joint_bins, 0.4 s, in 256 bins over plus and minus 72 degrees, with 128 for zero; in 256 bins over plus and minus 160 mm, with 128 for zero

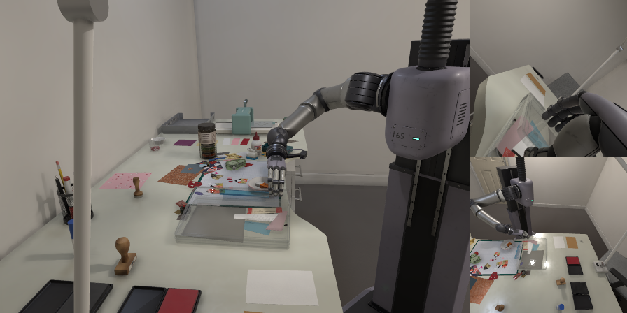R joints 111 124 44 130 -57 -30 -70, 337 -237 64, 32 31 -89, 65 61 45, 40, tips 12 13 104, 18 65 105, 3 65 105, -10 66 102. Torso joints 704. Camera 950 381 487, -56 -76 -34, -79 61 -4

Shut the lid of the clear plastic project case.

130 133 124 125 131 125 119 124 128 128 128 128 128 128 128 128 128 128 128 128 128
